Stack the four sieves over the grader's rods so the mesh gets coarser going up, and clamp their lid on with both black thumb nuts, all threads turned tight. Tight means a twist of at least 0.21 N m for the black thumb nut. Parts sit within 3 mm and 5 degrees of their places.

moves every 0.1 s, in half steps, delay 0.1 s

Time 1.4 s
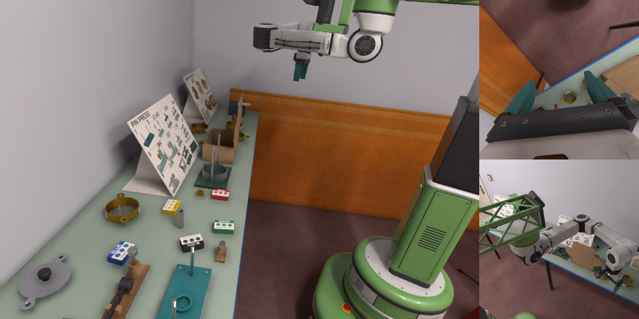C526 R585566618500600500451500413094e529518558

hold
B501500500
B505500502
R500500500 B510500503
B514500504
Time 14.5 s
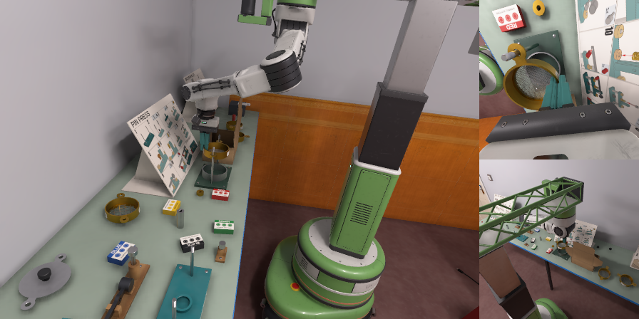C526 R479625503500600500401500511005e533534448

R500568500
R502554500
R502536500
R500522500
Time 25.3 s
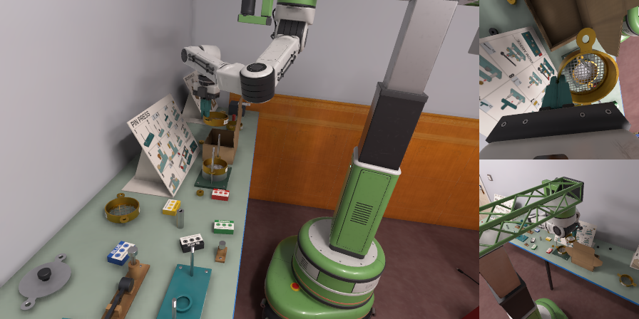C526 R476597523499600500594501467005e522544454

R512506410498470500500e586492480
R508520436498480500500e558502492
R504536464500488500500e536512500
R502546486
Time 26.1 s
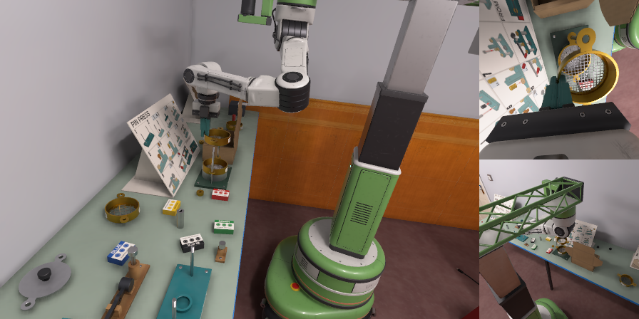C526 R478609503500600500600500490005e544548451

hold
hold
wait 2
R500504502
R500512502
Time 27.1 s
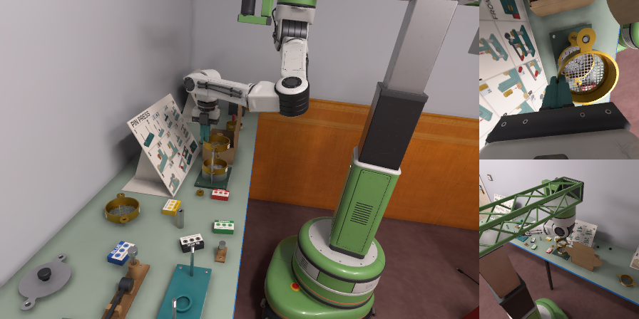C526 R478615503500600500599500490005e544551452

hold
R500502500498500500500
hold
hold
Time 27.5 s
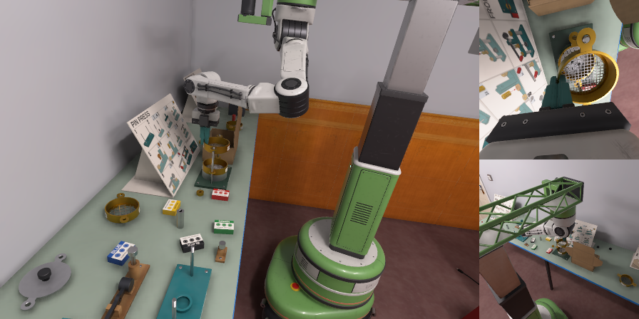C526 R478617503499600500599500490005e544552453

hold
R500512500
R500530500
R502550500e502518508
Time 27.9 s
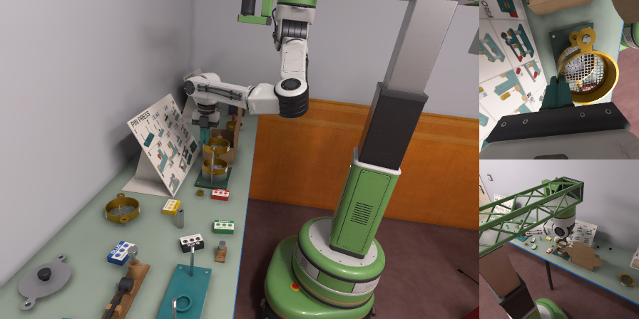C526 R478619503499600500600500490005e544552453

R502562500e502522510
R500556500
R500542500
R502526500
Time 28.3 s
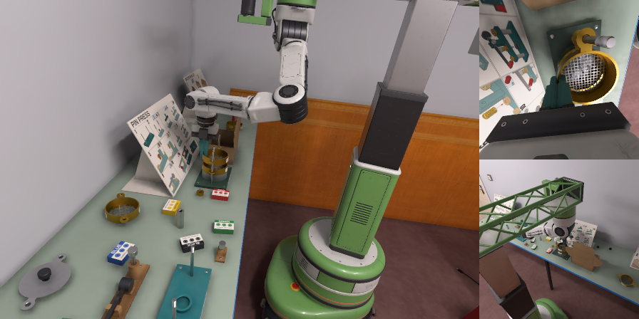C526 R478631503500600500600500490005e545557455

R502516500
hold
R500502502
hold
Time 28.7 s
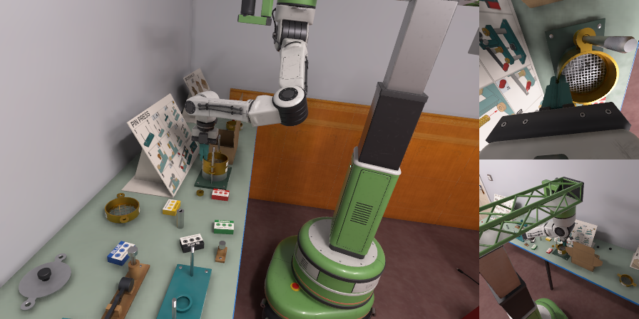C526 R478634503500600500600500490005e545559456

hold
R500500500500500500512
hold
hold
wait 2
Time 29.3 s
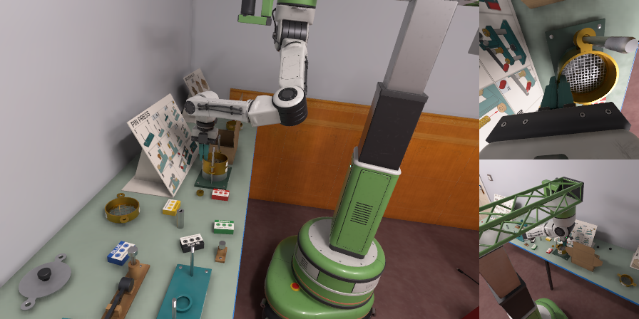C526 R478634503500600500599500490011e545559456

hold
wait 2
R500480500
R500458502
R500430508500504500500
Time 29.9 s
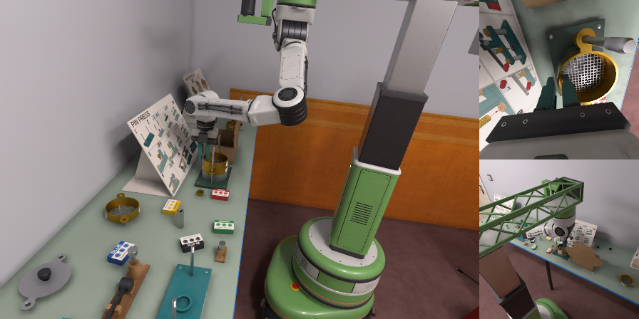C526 R478633503500600500599500490017e545559456

R500408516500512500500e480456480
R500404538500524500500e460452482
R500416558500536500500e440460492
R498442576500546498500
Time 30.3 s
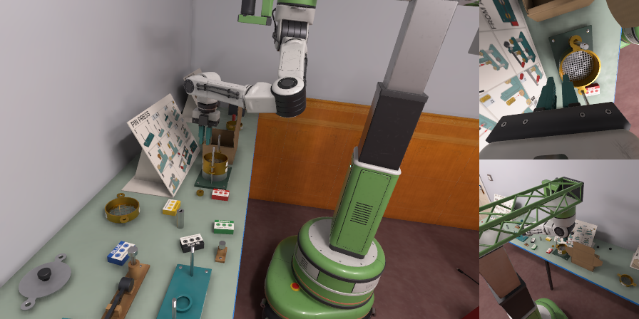C526 R478615507499600500598501481017e541551452

R498468586500552498500
R498488590500554500500
R498496590500554500500
R498500590500556500500e406500540
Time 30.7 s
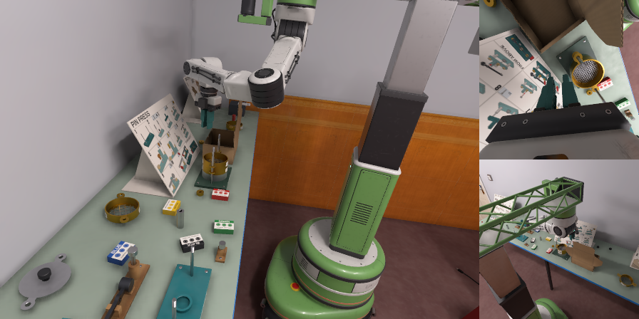C526 R478607525500600499584500447017e523548455

R500500590502556500500e408498546
R500500590502554500500e410500552
R500500590500554500500e410502562
R500498590500554500500e412500568
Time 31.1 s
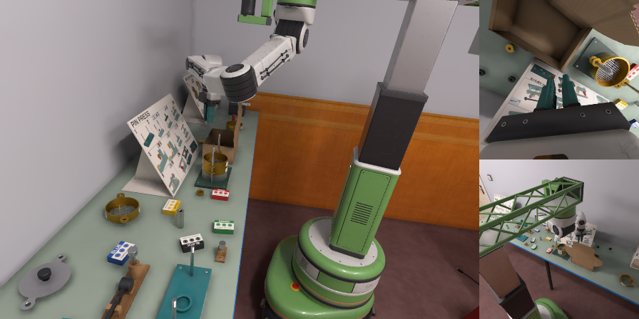C526 R478607544500600500556500417017e503548465

R502498590500554500500e418500572
R502500588500554500500e424498576
R504500588502556500500e432496580
R506500588502554500500e436494584
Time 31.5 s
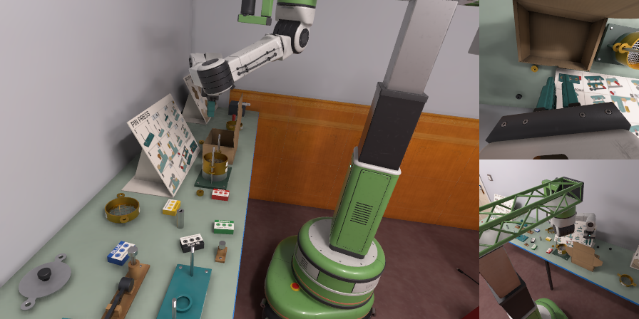C526 R478607563500600499518499402017e485548481

R508498588500554500500
R510498588500554500500
R510498588502554500500
R512500588502554500500
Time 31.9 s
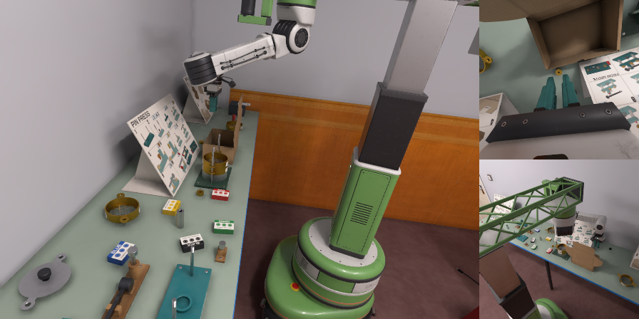C526 R480607583500600499477499403017e472546501

R514500588500554500500e464486596
R514500588500556500500e470484596
R516498588502556500500e478486594
R518498586502554500500e486488594
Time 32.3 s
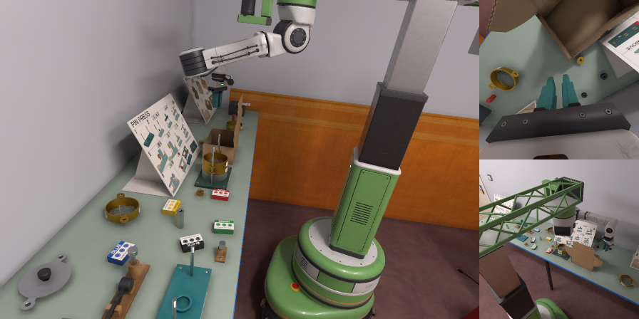C526 R483607602500600499439500421017e464544522

R518500586500554500500e490488594
R520500588500554500500e496490594
R520500588502554500500e502490592
R520498586502554500500e506486590
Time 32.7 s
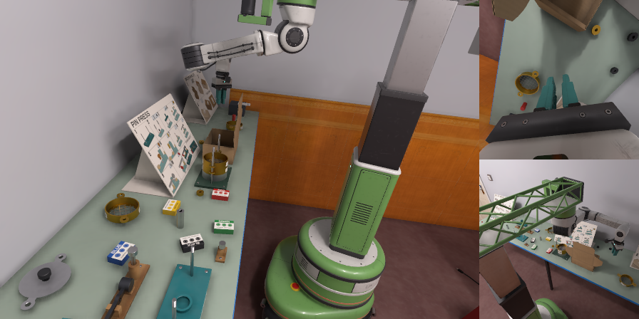C526 R487607621500600499413500452017e462542542

R522498586502554500500
R522502586502554500500
R520510586500554502500
R520530584500552502500
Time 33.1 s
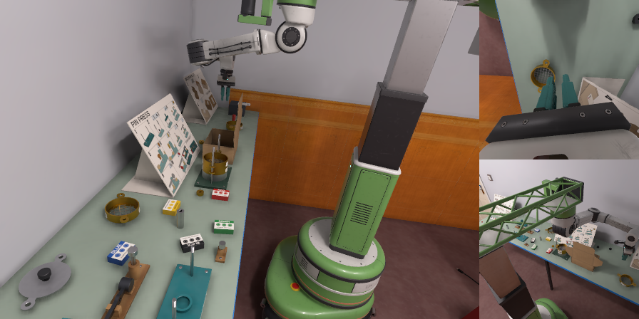C526 R492607639501600500400501490017e464539562

R520554576502548500500e536516576
R514580556502538500500e536530556
R508598536502524500500e536544538
R504604518502512500500e532552522
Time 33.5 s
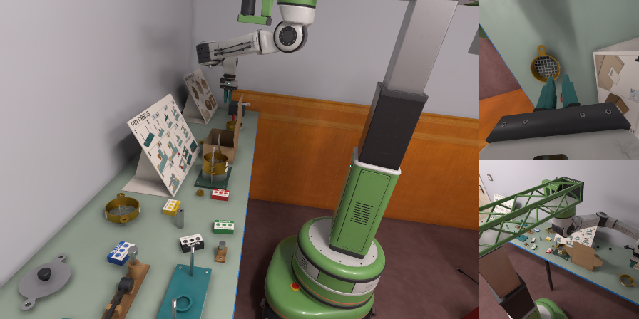C526 R495618655500600499403500525017e472543578

R502598506e528550512
R500576500
R498548498
R500522498
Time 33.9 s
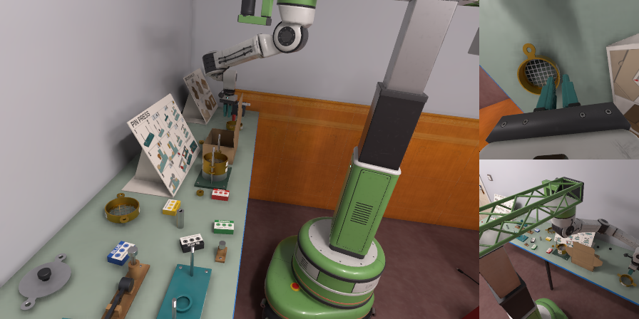C526 R496638658500600500405501531017e478553582

hold
hold
hold
hold
R504510502
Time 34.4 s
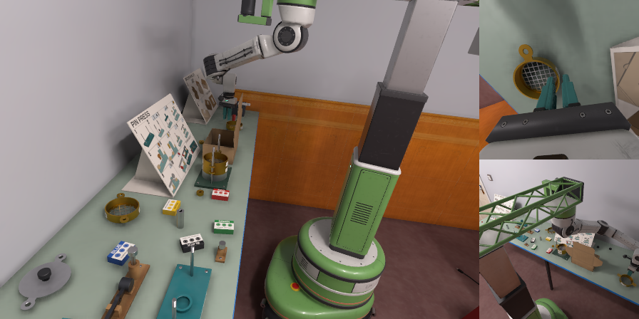C526 R496641658500600500405500530017e479554582

R506520504
R506528504
R504532502
R502530500
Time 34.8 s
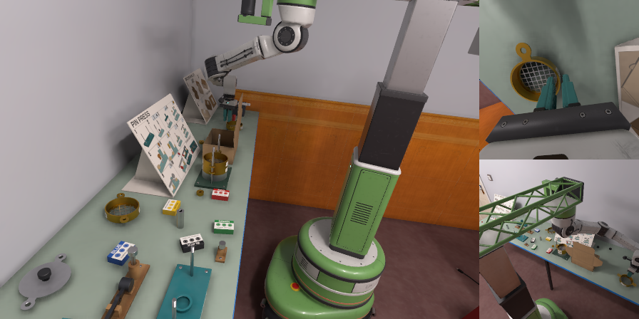C526 R497645659500600500405500530017e481556583

R502522500500502500500
R500510500
R500502500
hold
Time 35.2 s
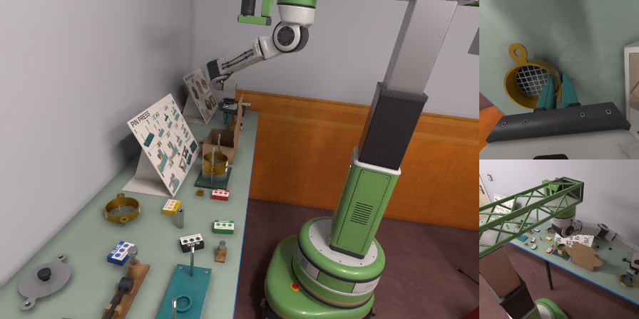C526 R497650659500600500405500531017e483559583

R500500500500500500484
hold
hold
hold
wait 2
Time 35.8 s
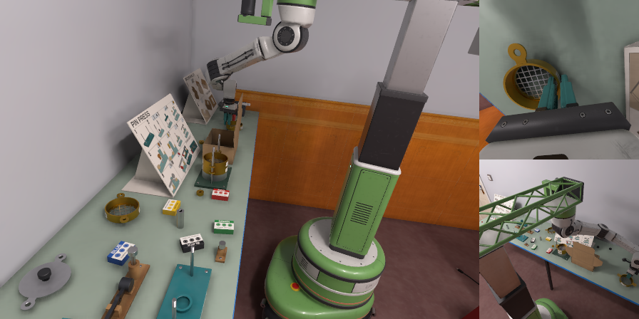C526 R497650659500600500405500531008e483559584

hold
hold
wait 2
R500486500
R500468500
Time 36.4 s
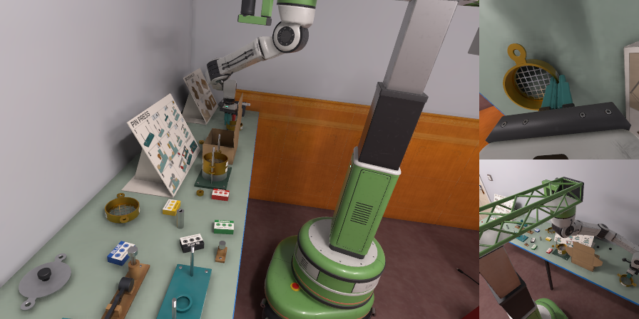C526 R497650659500600500405500531005e483559584

R500442500e478466496
R500420500e472454496
R500406500e470452494
R502404500e474454494
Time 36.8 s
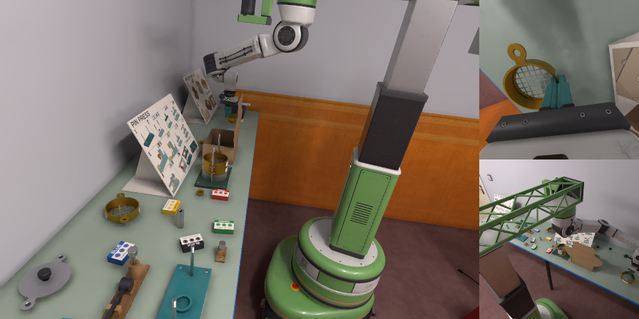C526 R497636659500600500405500531005e479553582

R502404500e476452496
R500404500
R500412500
R500420500
